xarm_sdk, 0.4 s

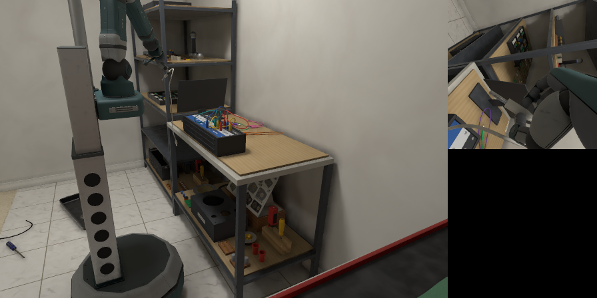R 372 353 1150, 56 1 -83, 10 99 8, 1, tips 17 35 106, 18 59 107, 6 45 63. Base. Camera -73 -1338 1339, 40 85 -35, 91 -42 0
arm.set_servo_cartesian([372.1, 352.9, 1149.9, 174.6, 33.5, 171.2])
arm.set_gripper_position(13)
arm.move_thumb(17.4, 35.3, 105.7)
arm.move_index(18.3, 58.8, 107.3)
arm.move_middle(6.5, 44.8, 62.8)
base.move(0.0, 0.0, 0.0)

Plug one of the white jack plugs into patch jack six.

arm.set_servo_cartesian([345.7, 348.1, 1108.5, 174.2, 19.1, 160.6])
arm.set_gripper_position(0)
arm.move_thumb(18.1, 41.6, 102.7)
arm.move_index(19.5, 52.6, 104.1)
arm.move_middle(6.5, 44.6, 63.0)
